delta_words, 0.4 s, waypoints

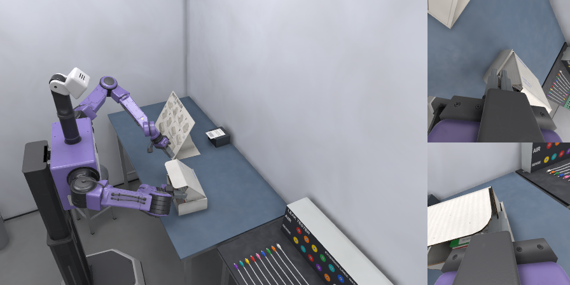R -98 1289 1214, 91 30 28, 27 8 -96, 2. L -191 1240 1475, 53 85 0, 68 -42 -60, 10. Base. Camera 2222, 3 61 79, 100 -4 0

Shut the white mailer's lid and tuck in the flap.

R right 0 tipaway 0 open 1 L right 41 up 22 near 5 tipnear 25 ccw 21 tipleft 19 close 9 B500500500
